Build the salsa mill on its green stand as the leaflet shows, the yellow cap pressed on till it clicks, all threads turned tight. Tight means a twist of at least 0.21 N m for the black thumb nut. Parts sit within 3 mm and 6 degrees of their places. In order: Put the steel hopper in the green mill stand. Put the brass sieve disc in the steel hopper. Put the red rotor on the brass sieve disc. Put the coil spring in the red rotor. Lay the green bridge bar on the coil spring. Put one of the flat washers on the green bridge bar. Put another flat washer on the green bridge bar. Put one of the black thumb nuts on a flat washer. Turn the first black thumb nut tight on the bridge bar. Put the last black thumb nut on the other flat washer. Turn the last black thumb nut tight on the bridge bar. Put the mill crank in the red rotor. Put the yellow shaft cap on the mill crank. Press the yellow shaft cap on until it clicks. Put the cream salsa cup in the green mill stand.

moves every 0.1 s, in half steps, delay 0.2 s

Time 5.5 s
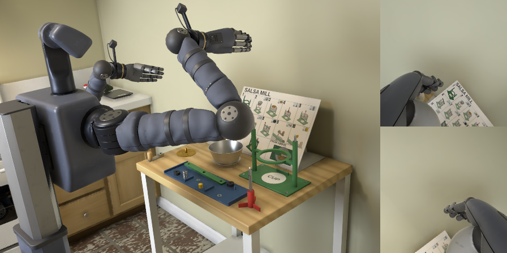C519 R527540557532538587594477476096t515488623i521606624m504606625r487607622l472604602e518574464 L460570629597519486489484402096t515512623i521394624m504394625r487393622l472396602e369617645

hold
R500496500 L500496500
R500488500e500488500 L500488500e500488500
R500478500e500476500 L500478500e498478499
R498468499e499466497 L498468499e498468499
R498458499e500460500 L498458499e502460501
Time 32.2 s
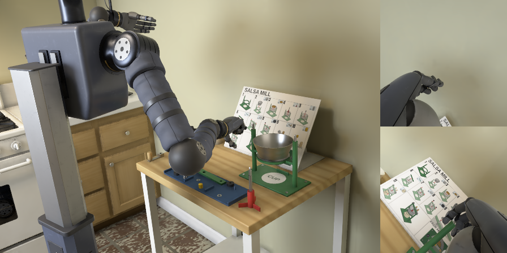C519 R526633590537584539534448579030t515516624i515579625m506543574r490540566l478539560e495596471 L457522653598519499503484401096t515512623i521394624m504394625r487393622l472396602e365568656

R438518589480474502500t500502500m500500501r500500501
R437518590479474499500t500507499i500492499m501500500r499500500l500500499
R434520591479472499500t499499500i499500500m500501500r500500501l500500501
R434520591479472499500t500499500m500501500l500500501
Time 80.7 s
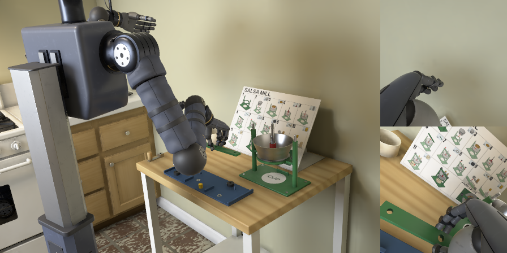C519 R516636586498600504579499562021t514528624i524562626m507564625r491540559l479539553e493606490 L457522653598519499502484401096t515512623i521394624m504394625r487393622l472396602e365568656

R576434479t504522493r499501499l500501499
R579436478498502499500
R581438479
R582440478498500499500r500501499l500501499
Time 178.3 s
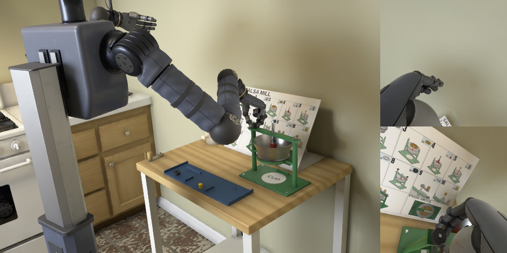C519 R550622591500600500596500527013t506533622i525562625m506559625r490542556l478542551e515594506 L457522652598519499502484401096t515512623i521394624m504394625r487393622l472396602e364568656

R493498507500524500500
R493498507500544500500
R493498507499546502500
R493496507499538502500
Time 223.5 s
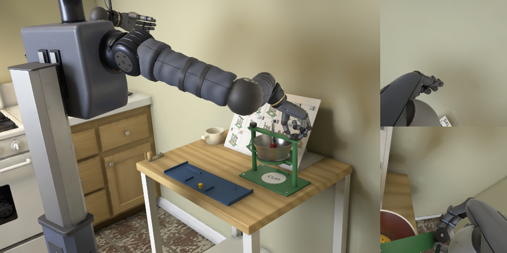C519 R579622553500600501595500468019t514530624i524565625m506564624r491540561l479540555e527568482 L457522653598519499503484401096t515512623i521394624m504394625r487393622l472396602e364568656

R499498502498568499500t504518494l500500498
R499498502499548502500r500501497l500501498
R498498499499524502500l500501498
Rt504516495
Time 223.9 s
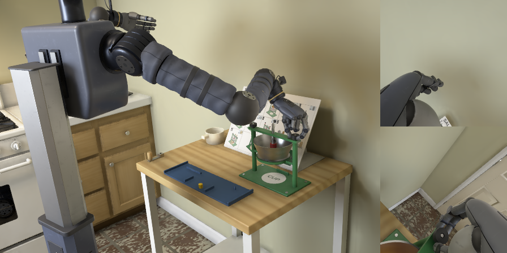C519 R579622554500600500572500430019t514531623i524565625m506564624r491541558l479540553e527577497 L457522653598519499502484401096t515512623i521394624m504394625r487393622l472396602e364568656

Rt504514496i499491497m500495498r499501499l500501499
Rt503512497i499492498m500496499r499501499l500501499
hold
Rr500501499
R500498500
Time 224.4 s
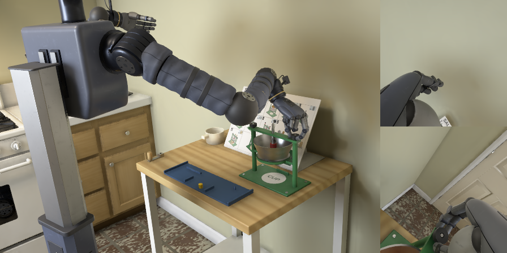C519 R579622553500600500571500430020t514530624i524565625m506564625r490542556l478542551e527577498 L457522653598519499502484401096t515512623i521394624m504394625r487393622l472396602e364568656

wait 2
R500498500501494498500t502508498i499495499m500497499
R500498500501484498500t500501500i500499500m500499500
R500498500500454500500t500499500i500501500m500501500
R500498500500426500500t500498500i500503500m500503500e503456427
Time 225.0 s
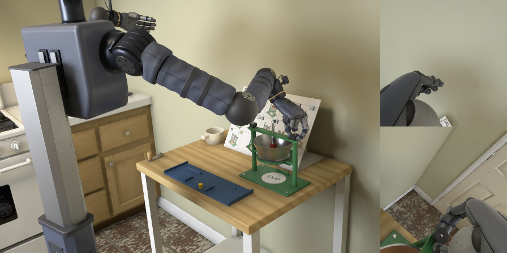C519 R579622553500600500578500437021t515529624i525566626m506564625r490542556l478542551e527577496 L457522653598519499502484401096t515512623i521394624m504394625r487393622l472396602e364568656

R501498498500414500500t500497500i500504500m500504500
R499500497502410501500t500497500m500504500
R500500500502410501500
R500498500500410500500t500498500m500501500r500500501l500500501
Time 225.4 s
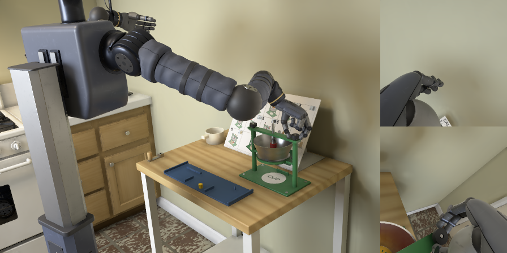C519 R579622553500600500599500489028t515526624i525569626m506568625r490542556l478542551e527565480 L457522653598519499502484401096t515512623i521394624m504394625r487393622l472396602e364568656

R500498500500410500500r500500503l500498504
R500500500502414501500i499500500r500499504l500499503
R501500498502428501500m500501500r500498507l501498505
R504500498502446501500r500499504l500500503
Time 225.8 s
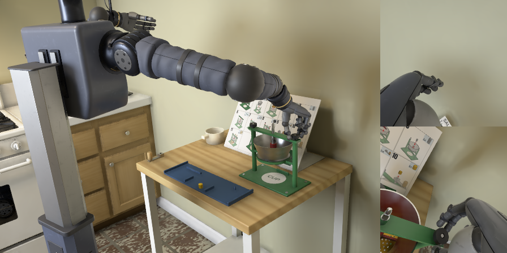C519 R579622553500600499581500559030t514524624i524570626m506569625r490542559l478541554e526550470 L457522653598519499502484401096t515512623i521394624m504394625r487393622l472396602e364568656

R503500499502470501500r500500504l500500503
R503500499r500500502l500500502
Rr500500502
Rr500500502
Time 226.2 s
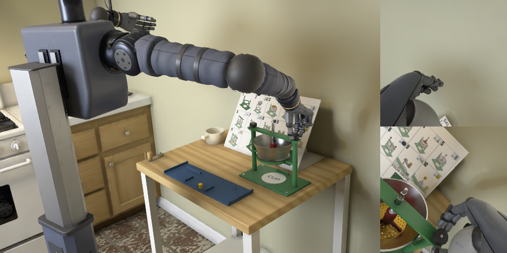C519 R579622553500600500568500573031t514524624i524570626m506570625r490541564l478540557e526547469 L457522653598519499502484401096t515512623i521394624m504394625r487393622l472396602e364568656

Rr500500502l500500501
hold
hold
R500502500l501499501
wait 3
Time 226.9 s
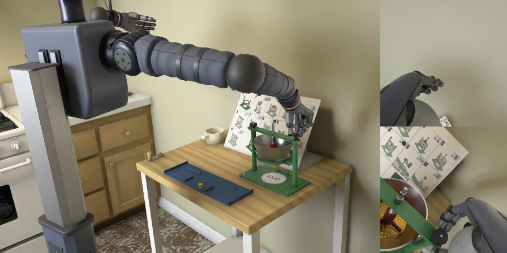C519 R579622553500600500568500573031t514524624i524570626m506570625r490541566l479539560e526547469 L457522653598519499502484401096t515512623i521394624m504394625r487393622l472396602e364568656

R498500499500506500500t501508500i500490499m500492500
R498500499500516500500t501512500i500487499m500488500
R497500501500540500500i500491500m500489500
R497500501500564500500t501503499i499499499m500501499r500500499e496540507
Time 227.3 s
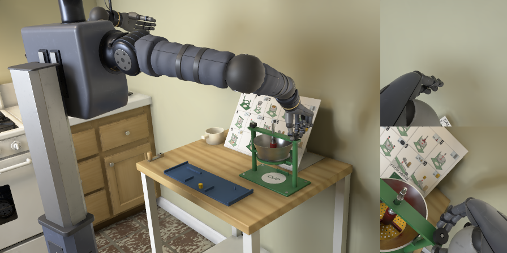C519 R579622553500600500572500569022t515528625i524565626m506565626r490541566l479539560e526547469 L457522653598519499502484401096t515512623i521394624m504394625r487393622l472396602e364568656

R497502501498580499500t503511496i498496498m499498497r500500497l500500498
R497502501498588499500t504519492i498492496m499494495
R499500502500590500500t503517494r500500497l501500497
R502498501500590500500t503519494i498487496m500490497r500500497l501501497
